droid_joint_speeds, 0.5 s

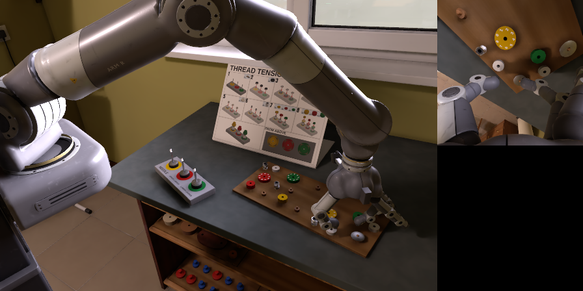R joints 51 61 16 78 -34 52 -4, 552 -421 806, 0 1 -100, 79 -61 -1, 38, tips 0 -32 158, 30 124 157, 0 29 160, -30 124 158. Torso joints 800. Camera -31 -678 1406, 54 66 -51, 74 -67 -9

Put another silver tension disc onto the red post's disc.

[-0.01, 0.13, -0.03, -0.23, 0.00, 0.11, -0.05, 0.75, 0.000, 0.000, 0.000, 0.000, 0.000, 0.000, 0.000, 0.000, 0.000, 0.000, 0.000, 0.000, 0.000]
